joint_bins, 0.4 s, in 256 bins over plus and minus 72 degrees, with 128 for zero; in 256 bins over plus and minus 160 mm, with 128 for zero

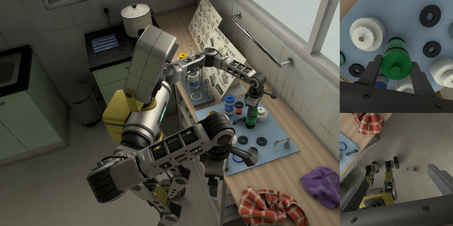R joints -16 138 44 92 -42 102 -146, 368 -269 479, 0 0 -100, 0 -100 0, 110. L joints 73 57 -76 92 -99 90 13, 473 316 134, 0 0 -100, -36 -93 0, 52. Torso joints 446. Base. Camera 412 -639 1158, -26 63 -74, 96 26 -12

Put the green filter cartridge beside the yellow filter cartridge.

128 128 128 128 128 128 128 255 138 132 134 134 135 142 130 105 128 128 128 128
